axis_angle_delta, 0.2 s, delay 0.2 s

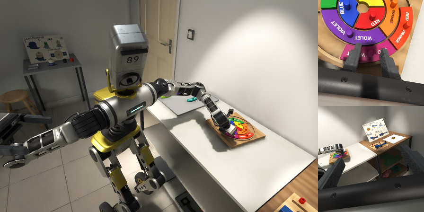R 162 -398 451, 73 68 -7, 68 -73 3, 110. L 426 473 55, 17 63 -76, 97 -26 1, 37. Base. Camera 639 -448 786, -55 63 -55, 74 67 3

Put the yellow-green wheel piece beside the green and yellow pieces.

right position: 0.0 0.0 0.0
left position: -0.8 0.1 1.9; rotation: 0.00 0.02 1.00 2.0; gripper: 4.1
base: 0.0 0.0 0.0
